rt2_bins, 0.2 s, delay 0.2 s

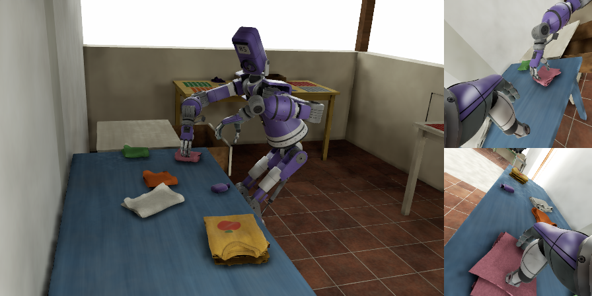R 513 167 840, -1 0 -100, 31 95 -1, 64, tips 15 7 125, 21 86 126, 4 87 125, -13 87 122. L 379 420 992, 12 -7 -99, -84 53 -14, 60, tips 15 -9 124, 21 -84 126, 4 -84 125, -12 -85 122. Base. Camera 911 2138 1560, -27 -91 -32, -96 27 5

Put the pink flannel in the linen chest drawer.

0 128 128 124 128 128 128 85 128 128 128 128 128 128 128 128 128 128 128 128 128 128 128 128 128 128 95 128 128 128 128 128 128 128 128 128 128 128 128 128 128 128
